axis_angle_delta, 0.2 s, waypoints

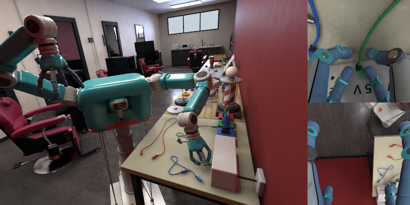R 365 -205 438, 0 0 -100, 0 100 0, 126, tips 0 -73 123, 72 0 123, 0 72 123, -72 0 123. L 536 313 38, 28 21 -94, -95 20 -24, 28, tips 0 21 124, 21 0 123, 0 -21 123, -21 0 123. Base. Camera 1017 -28 574, -90 25 -37, 30 95 -9

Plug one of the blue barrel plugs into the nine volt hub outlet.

right position: 0.0 0.0 0.0; rotation: 0.46 -0.84 -0.29 0.2
left position: -0.2 -0.7 1.9; rotation: -0.74 0.65 -0.14 0.3; gripper: 3.5; thumb: 0.0 0.4 0.0; index: 0.5 0.0 0.0; middle: 0.0 -0.5 0.0; ring: -0.5 0.0 0.0
base: 0.0 0.0 0.0
